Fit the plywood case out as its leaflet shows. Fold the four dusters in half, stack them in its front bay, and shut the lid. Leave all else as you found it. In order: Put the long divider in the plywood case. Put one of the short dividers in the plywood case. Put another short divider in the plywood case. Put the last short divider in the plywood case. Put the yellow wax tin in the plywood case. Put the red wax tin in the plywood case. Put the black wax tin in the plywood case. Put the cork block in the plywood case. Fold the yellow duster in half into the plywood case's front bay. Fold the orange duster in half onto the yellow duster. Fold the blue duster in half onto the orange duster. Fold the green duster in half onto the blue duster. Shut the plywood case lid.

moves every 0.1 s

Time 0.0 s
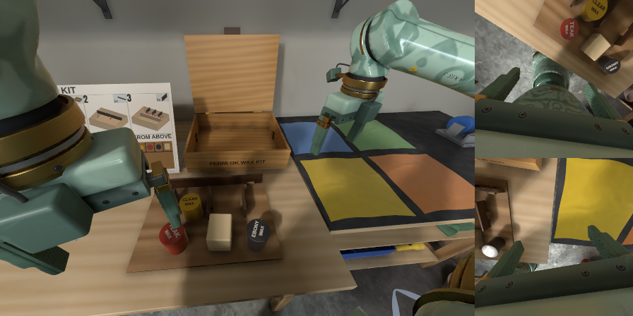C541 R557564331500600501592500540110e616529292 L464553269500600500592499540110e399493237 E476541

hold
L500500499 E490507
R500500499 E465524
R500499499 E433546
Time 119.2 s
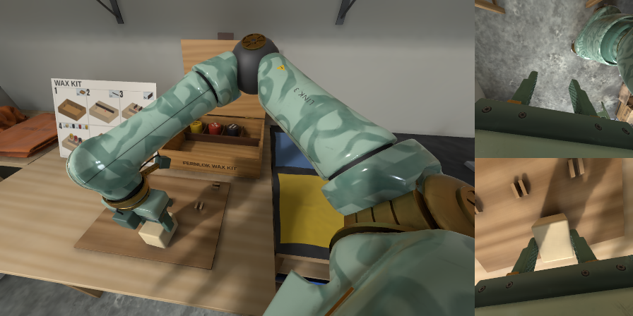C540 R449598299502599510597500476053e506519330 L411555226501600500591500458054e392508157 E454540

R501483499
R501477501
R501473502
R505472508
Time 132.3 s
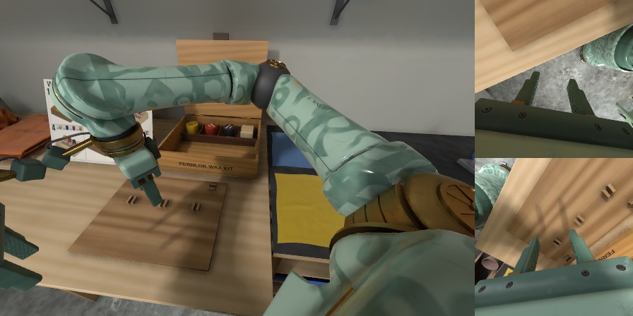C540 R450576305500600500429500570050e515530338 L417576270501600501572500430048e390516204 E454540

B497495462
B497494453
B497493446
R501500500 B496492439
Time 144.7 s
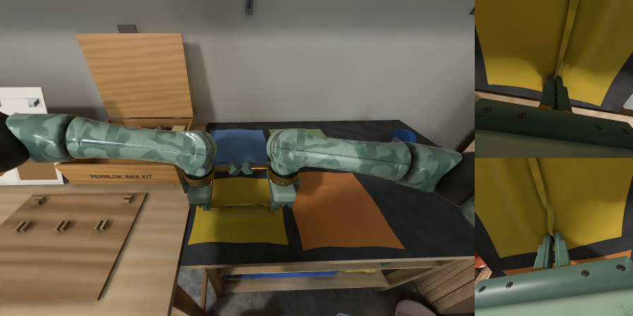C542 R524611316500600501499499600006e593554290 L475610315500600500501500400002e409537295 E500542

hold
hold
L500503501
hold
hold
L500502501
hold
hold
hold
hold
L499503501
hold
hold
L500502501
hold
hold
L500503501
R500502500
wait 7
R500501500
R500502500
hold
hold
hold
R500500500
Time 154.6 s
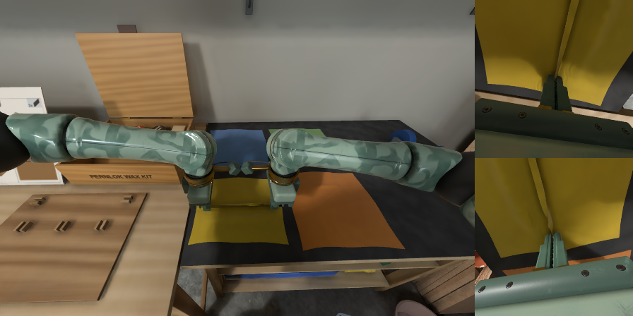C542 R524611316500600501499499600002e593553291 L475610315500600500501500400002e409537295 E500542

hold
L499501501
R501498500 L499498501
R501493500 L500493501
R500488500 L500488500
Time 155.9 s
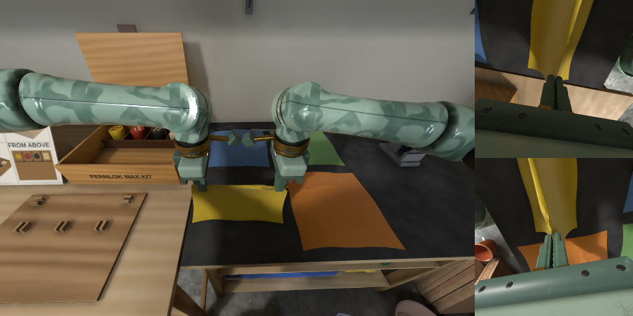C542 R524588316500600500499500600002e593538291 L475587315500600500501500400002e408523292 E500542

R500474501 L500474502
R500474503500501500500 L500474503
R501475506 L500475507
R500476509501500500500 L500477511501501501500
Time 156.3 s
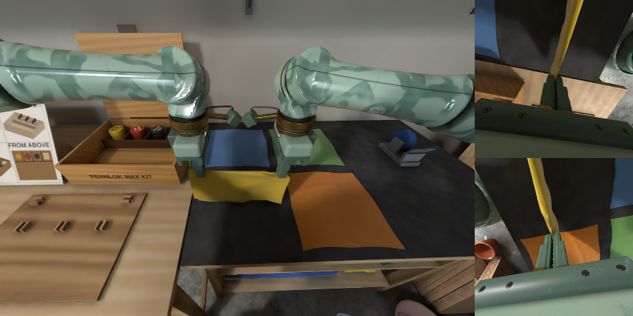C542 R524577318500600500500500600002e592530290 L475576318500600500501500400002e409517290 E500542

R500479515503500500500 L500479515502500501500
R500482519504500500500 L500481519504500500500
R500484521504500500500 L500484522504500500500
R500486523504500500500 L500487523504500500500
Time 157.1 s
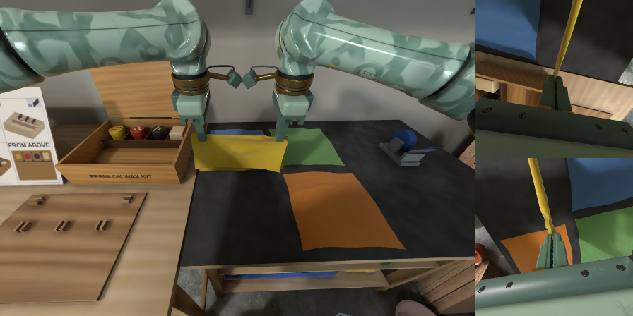C542 R524564337500599511500489599002e585525292 L475563337500599511500511401002e415514291 E500542

R500489522504500500500e490502504 L500489522504500501500
R500490520504500500500 L500490520504500501500
R500492516503500499500 L500492516504500500500
R500493512503500499500 L500493513
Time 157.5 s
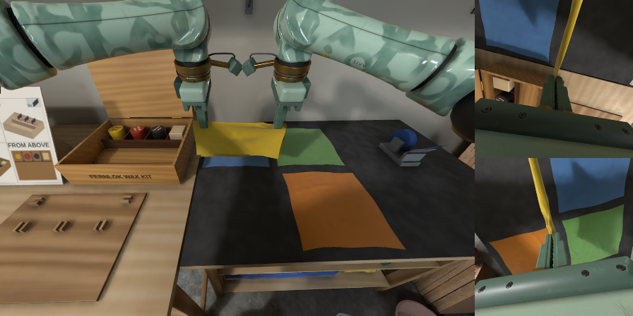C542 R524560345500599515500485599002e581525294 L475559345500599516500516401002e419514292 E500542

R500495508 L500495508502500500500
R500497505 L500497504
L500498502
R500499500501500500500
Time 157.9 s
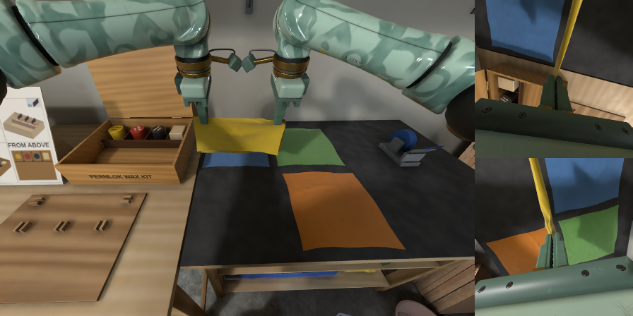C542 R524559347501599517500483599002e579524294 L475558347500599517500517401002e421514293 E500542

hold
hold
hold
hold
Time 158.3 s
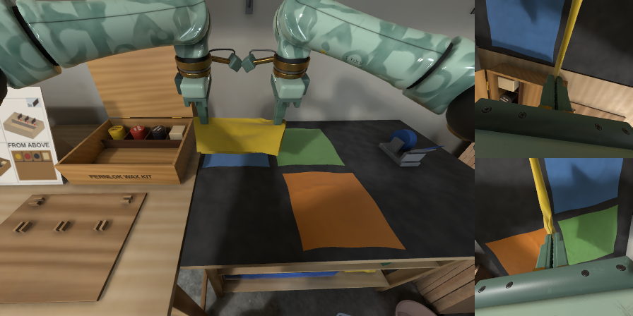C542 R524559347501599517500483599002e579524294 L475558347500599517500517401002e421514293 E500542

hold
R500499499
hold
hold
R500499499
hold
hold
R500499499
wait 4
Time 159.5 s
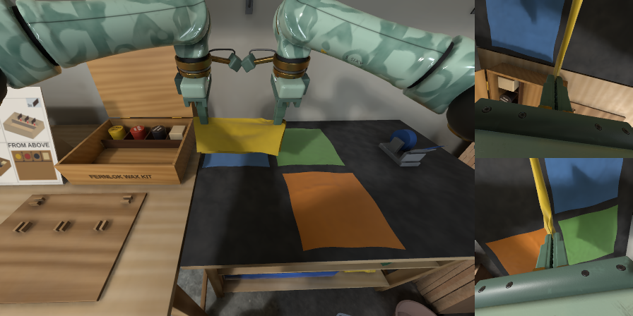C542 R524559347501599517500483599002e579524294 L475558347500599517500517401002e421514293 E500542

B500504500
B500512500
B499522500
B499532500
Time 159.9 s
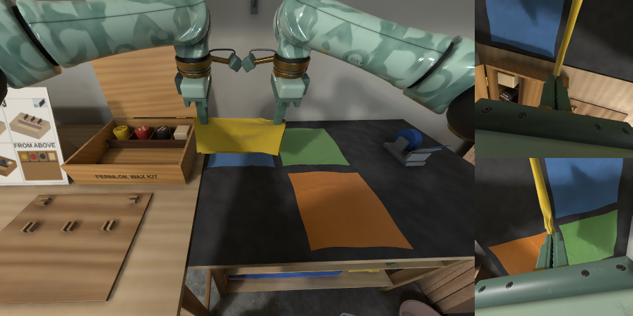C542 R524559347500599517500483599002e581524294 L475558347499599517500517401002e422514293 E500542

B499540500
B498547500
B498553500
B498558499
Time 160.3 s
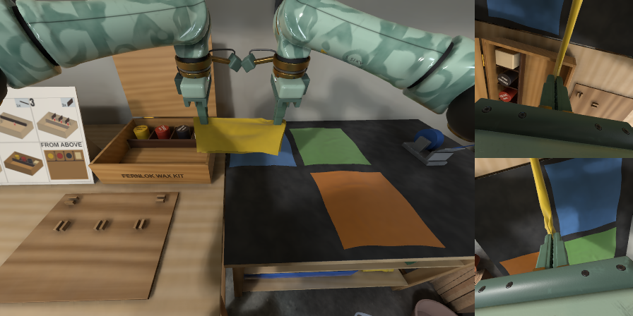C542 R524559347500599517500483599002e582524294 L475558347500599517500517401002e424514293 E500542

B498561499
B498563500
B498564500
B498563500
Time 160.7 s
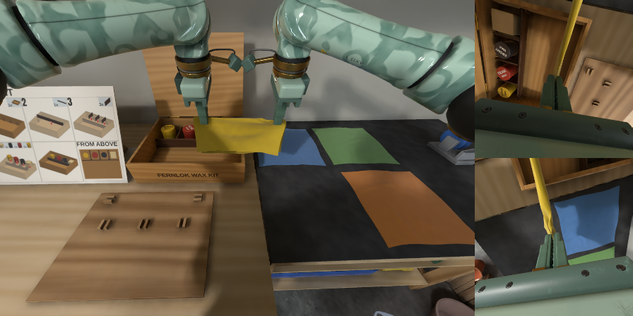C542 R524559347501599517500483599002e583524294 L475558347500599517500517401002e425514293 E500542

B498560500
B498556500
B498551500
B499545499
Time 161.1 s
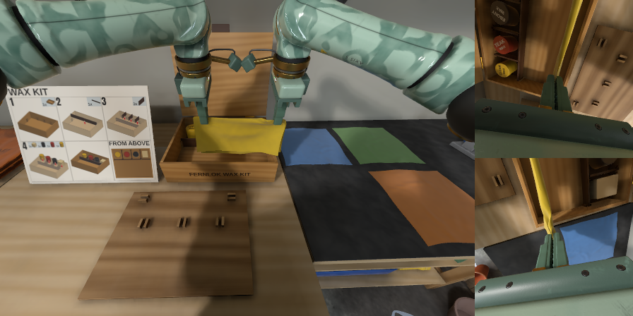C542 R524559347501599517500483599002e582524294 L475558347500599517500517401002e424514293 E500542

B499537500
B499529500
B499519500
B500510500
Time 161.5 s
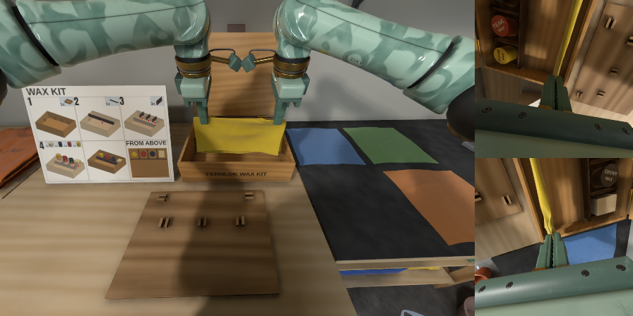C542 R524559347501599517500483599002e580524294 L476558347500599517500517401002e422514293 E500542

hold
hold
hold
hold
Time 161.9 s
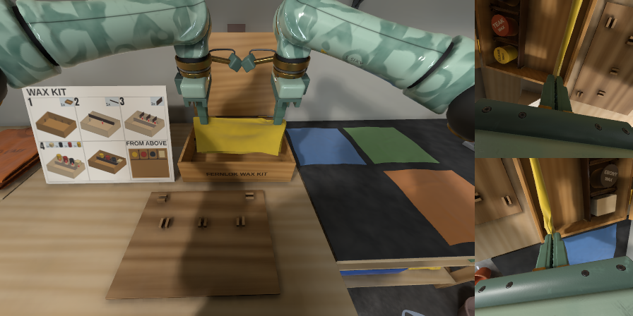C542 R524559347501599517500483599002e579524294 L475558347500599517500517401002e421514293 E500542

hold
hold
hold
hold
R500500501 L500500501
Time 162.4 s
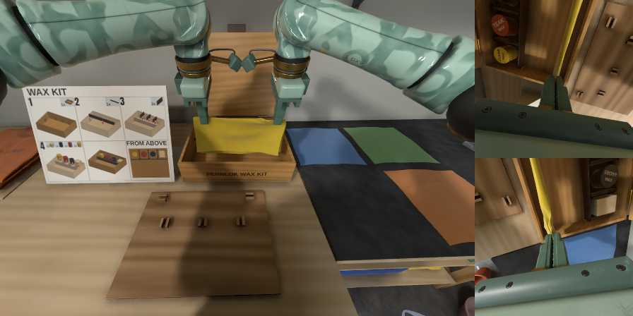C542 R524559347501599517500483599002e579524294 L475558347500599517500517401002e421514293 E500542

R500500504501500500500 L500500504501500500500
R500501508502500500500 L500501508502500500500
R500503512503500500500 L500502512503500500500
R500504517503500500500 L501504517504500500500
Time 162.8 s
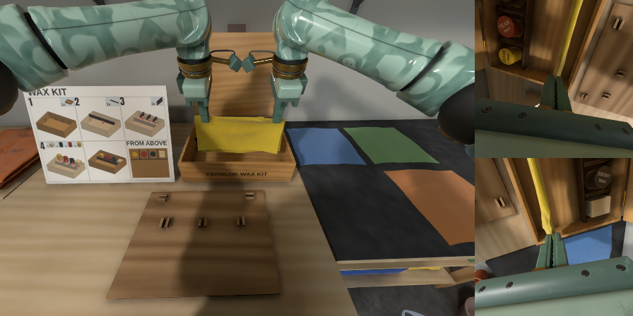C542 R525560352501598520500480598002e578526295 L475559352500598520500520402002e422515294 E500542

R500504520504500500500 L501505520504500500500
R501505522505500500500 L501505522504500500500
R501505523505500500500 L501505523505500500500
R500505523505500500500 L501506522506501500500
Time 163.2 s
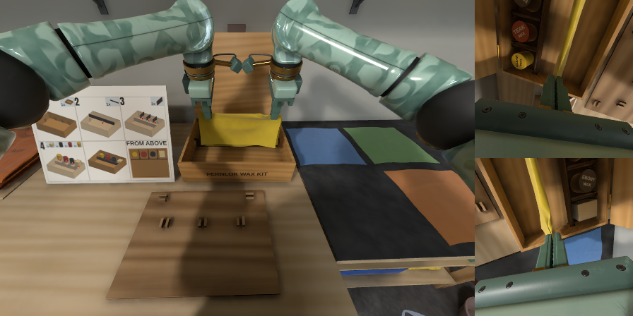C542 R525562362501597526500474597002e573529296 L476562362500597525500525403002e427519296 E500542

R500506523505500500500 L501506522506501500500
R500508522505500500500 L501507521505500499500
R500510520504500501500 L500510520504500500500
R500513518503500500500 L500513518503500500500
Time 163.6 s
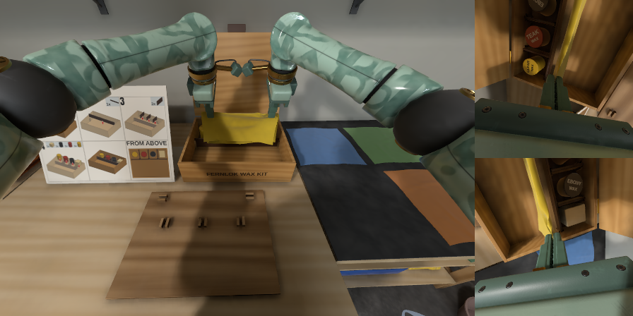C542 R525567371500595531501469595002e568533298 L476566371500595531500531405002e432524297 E500542

R500514517502500500500 L501514517
R500515515502500500500 L500515515502500500500
R500516514502500500500 L500516513
R500513512502500500500 L500513511502500500500
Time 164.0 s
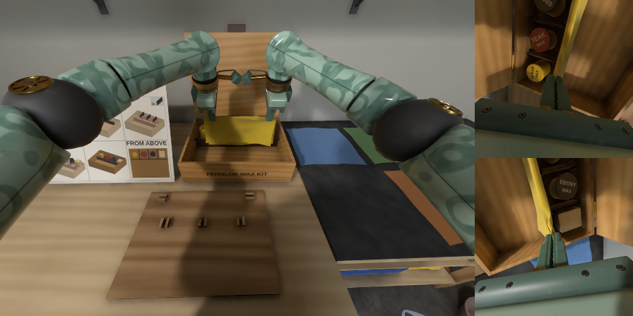C542 R525574378500595533500467595002e563536299 L476573378500595533500533405002e438529299 E500542

R499510509502500500500 L500510509502500500500
R500506505 L500506506
R500503503 L501504503
R500501502
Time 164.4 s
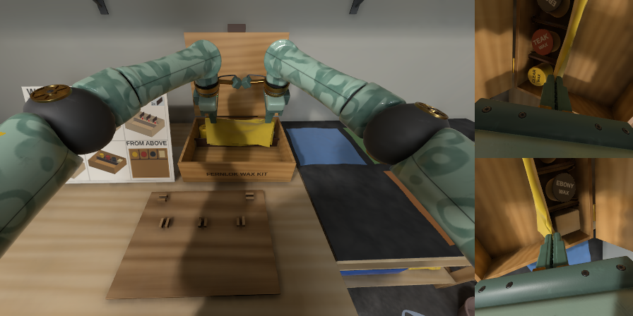C542 R525577380500594534500466594002e560538299 L476576381500594534500534406002e441532299 E500542

hold
hold
hold
hold
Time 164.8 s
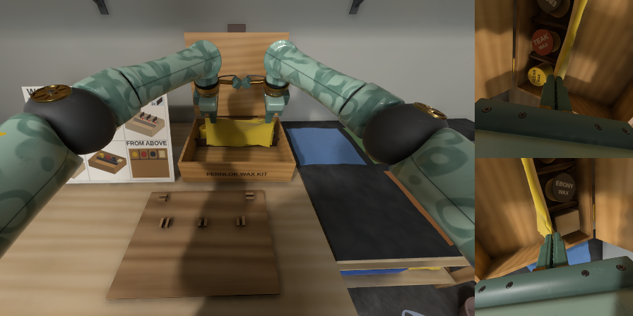C542 R525577381500594534500466594002e559538299 L476576381500594534500534406002e441532299 E500542

R500499499
hold
hold
hold
R500501498 L500501499
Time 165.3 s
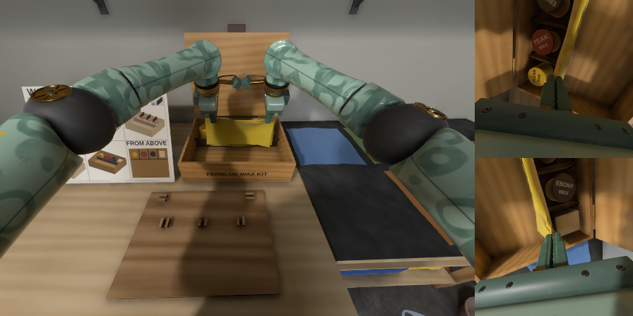C542 R525577380500594534500466594002e559538299 L476576381500594534500534406002e441532299 E500542

R500503496 L500503497
R500506495 L499506495
R500508493 L499509493
R499510490500499501500 L500510491
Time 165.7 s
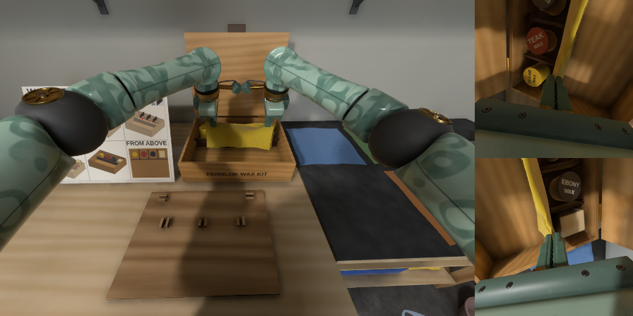C542 R525580378500594534500466594002e563540299 L476580378500594534500534406002e438533299 E500542

R500510489 L500510490500501500500
R500510489 L500510489e487499500
R500509489499500500500 L500510488499500500500
R500509488 L500508488498500500500
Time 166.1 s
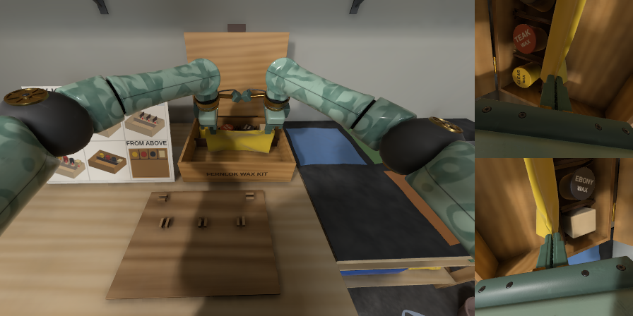C542 R525584374500594534500466594002e569543298 L476584374500594533499533406002e432533299 E500542

R500509488498500500500 L500508488
R501509488 L499509488499500500500
R500508488499500500500 L500509488498500500500
R500508488499500500500 L500508489
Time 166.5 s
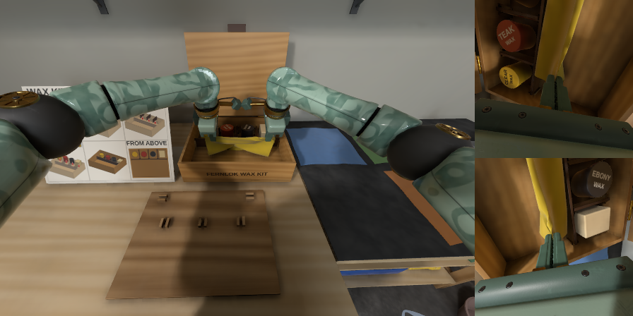C542 R525589369500595532500468595002e573546298 L476588369500595531499531405002e428534299 E500542

R500509488498500500500 L500509488499500500500
R500509489 L500509488499500500500
R500509489499500500500 L500509489
R500509489499500500500 L500509489499500500500
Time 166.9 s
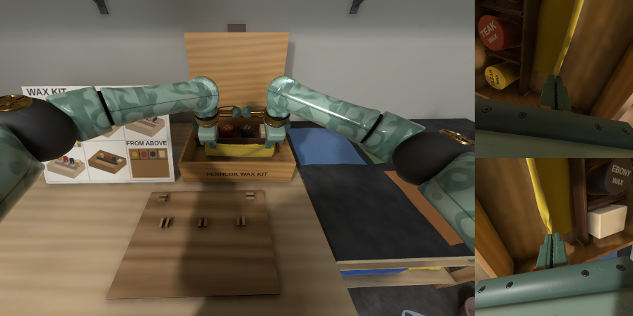C542 R525593364500595530500470595002e577548297 L476593364500595530499530405002e424535299 E500542

R500509489498500500500 L500509489498500500500
R500509488 L500509489
R500510488499500500500 L500509489499500500500
R500509489499500500500e506501498 L500509489498500500500
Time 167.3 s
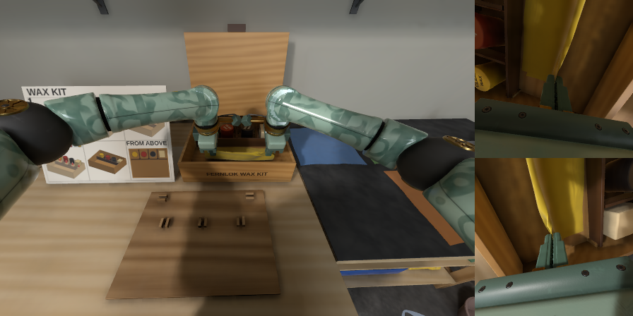C542 R525598359500596528500472596002e579550296 L476597360500596528499528404002e422536298 E500542

R500509490498500500500 L500510489
R500510490498500500500 L500511490499500500500
R500511490498500500500 L499511490499500500500
R500510491 L500510490498500499500
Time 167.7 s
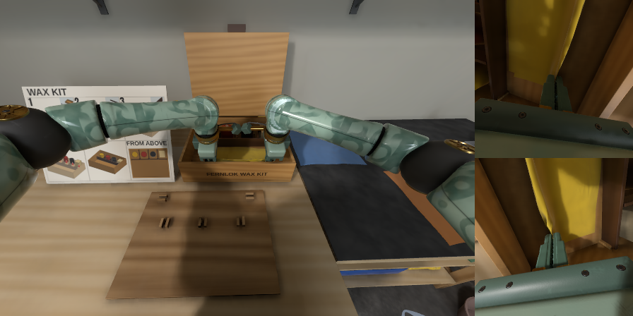C542 R525602355500597526500474597002e581552295 L476602356500597526500526403002e420538298 E500542

R500509491499500500500 L500509491
R500507493499500500500 L500506493499500500500
R500504495499500500500 L500504496
R500502498 L500502498
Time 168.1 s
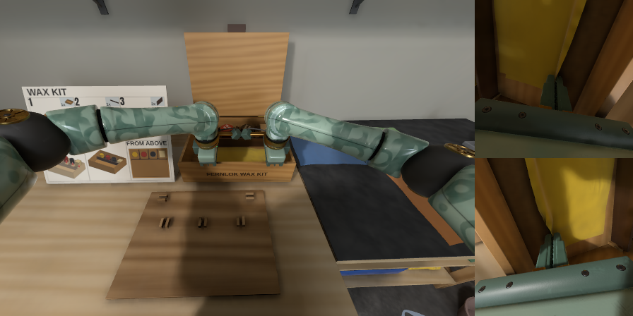C542 R525605353500597524500476597002e582553294 L476605353500597524500524403002e419540298 E500542

hold
hold
hold
R500499499500500500514 L500499499500500500515
hold
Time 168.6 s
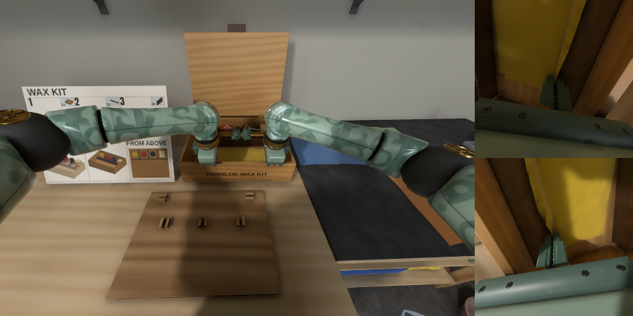C542 R525606353500597524500476597015e582553294 L476605353500597524500524403016e419540298 E500542

hold
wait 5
R500497499 L500497499
R500495498 L500495499
R500490497 L500491498
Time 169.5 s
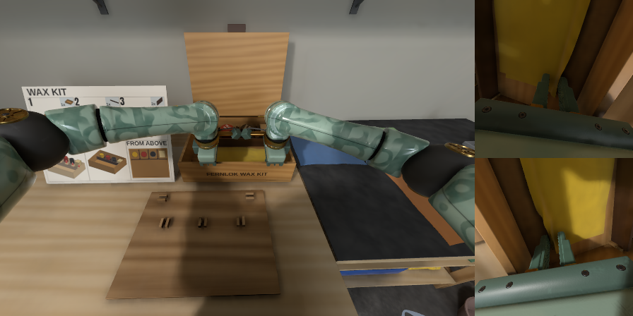C542 R525605353500597524500476597016e583553294 L476604353500597524500524403017e419539298 E500542

R500486497 L500486496
R500481495 L500481495e497485498
R500478494500500500505 L500477494500500501504
R501474494498501500500 L500474494498500501500
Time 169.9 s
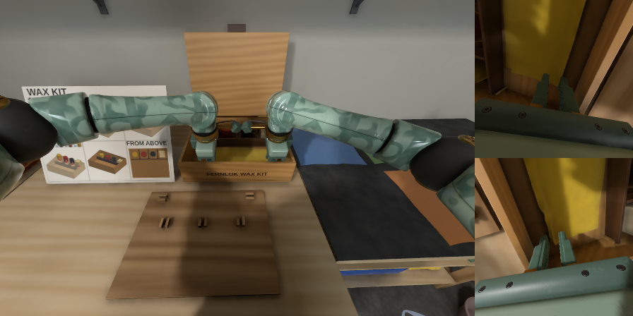C542 R525597351500597524500476597021e584548295 L476596351500597525499525403021e418534297 E500542

R500472493496501500504 L500472494495500500504
R500471493495500500500 L500472493495500500500
R501472492495500500505 L501472492495500500505
R505476487495500500500 L505476487495500500500
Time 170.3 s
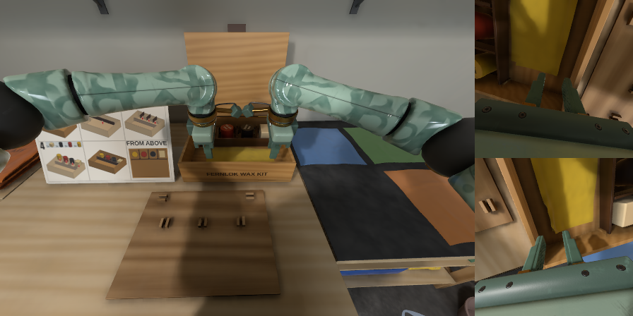C542 R525585348500598518501482598030e584540295 L476584348500598518499518402030e419527296 E500542

R508481481495499500505 L508481481495500500505
R511487477495499500500 L510487476495499500500
R512493475495500500504 L512492474495499500504
R513495474495500500500 L513495473495500500500
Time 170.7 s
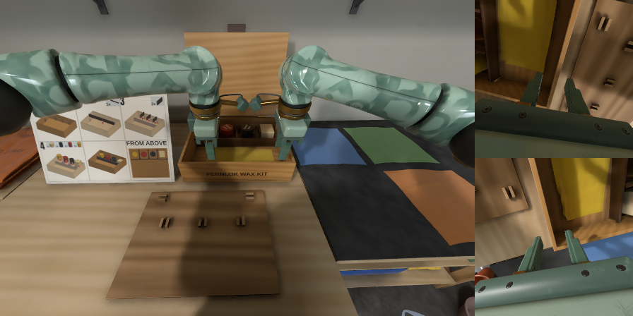C542 R529579339499599511500489599039e590535292 L480579339500599511500511401039e420522295 E500542

R514496473496499499504 L513495473496500500504
R513496473496499499500 L513495473496499500500
R513495473496500500504 L513495473496499500504
R512496475496500500500 L512495475496500500500
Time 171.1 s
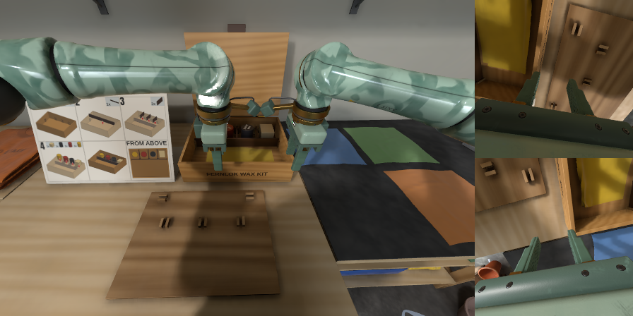C542 R535577327500600506499494600047e598532288 L486577327500600505501505400047e422518294 E500542

R511496478496500500500 L511496477497500500500
R509497482497499500500 L509496481497499500500
R507498485497499500500 L507497485497499500503
R505498490 L504498490
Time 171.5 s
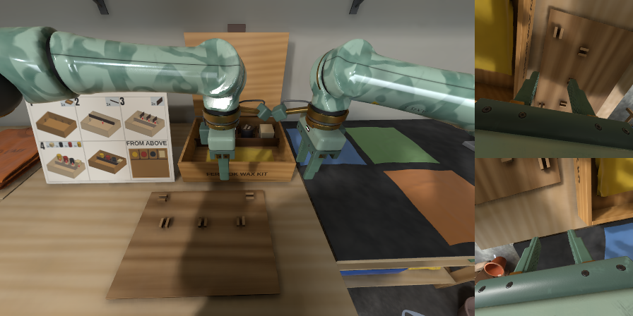C542 R539576319499600501498499600047e603531284 L490575319500600500501500400050e424515294 E500542

R503498494499500500503 L502499494
L501499497
hold
hold
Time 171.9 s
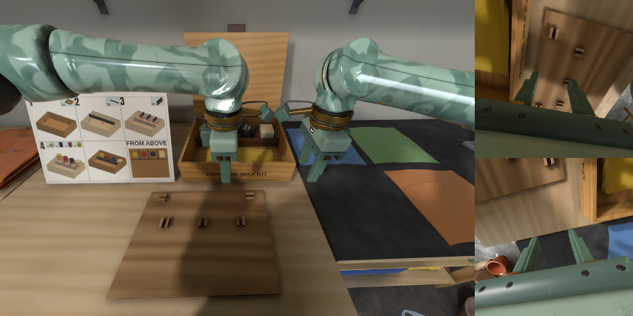C542 R540575318499600500498500600050e604530283 L491575317500600500502500400050e424515294 E500542

hold
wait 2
B500499500
B500494500
B500488500
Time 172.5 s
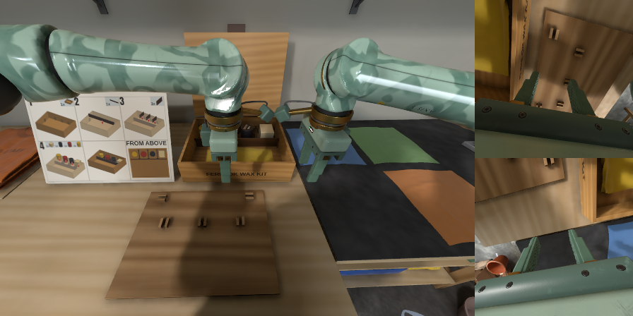C542 R540575318500600500498500600050e604530283 L491575317500600500501500400050e424515294 E500542

B500481500
B500475500
B500469500
B500464500
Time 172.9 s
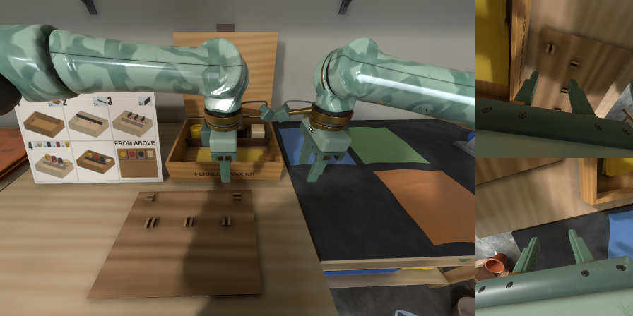C542 R540575318500600500498500600050e604530283 L491575317500600500501500400050e424515294 E500542

B500458501
B500453501
B500449500
B500446500
